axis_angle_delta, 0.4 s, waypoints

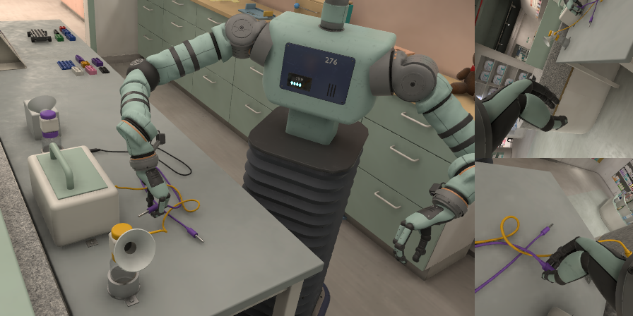R 478 -231 56, -9 -24 -97, 31 91 -26, 11, tips 12 26 105, 18 49 106, 3 50 106. L 432 340 150, 33 8 -94, -67 72 -17, 26, tips 13 -20 104, 18 -58 105, 3 -59 105. Base. Camera 1175 250 708, -80 -32 -51, -43 90 11

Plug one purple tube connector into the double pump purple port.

right position: -0.4 -0.6 0.0; rotation: -0.25 0.03 -0.97 2.0; gripper: 0.0; thumb: 0.0 0.5 -0.1; index: 0.0 -0.3 -0.1; middle: 0.0 -0.1 0.0
left position: 0.0 0.0 0.0; gripper: 2.6; thumb: 0.0 0.1 0.0; index: 0.0 0.0 0.0; middle: 0.0 0.0 0.0
base: 0.0 0.0 0.0
